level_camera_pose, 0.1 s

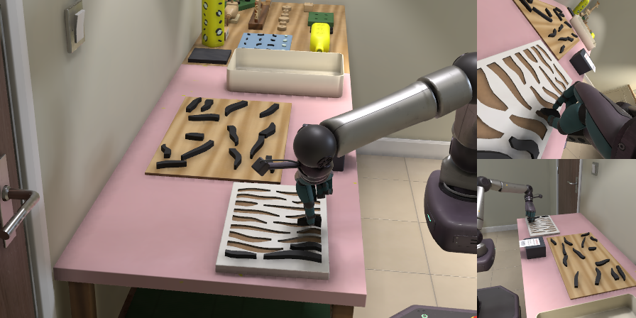R 162 721 1273, 17 99 1, -4 0 100, 7, tips 16 31 124, 16 61 126, 7 45 62, -10 43 56, -22 42 51. Base. Camera 774, 1 42 91, 100 -2 0
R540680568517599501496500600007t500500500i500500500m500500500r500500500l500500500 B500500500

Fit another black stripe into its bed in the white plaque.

R541681567517599500498500600000t501509498i502492497r500499500
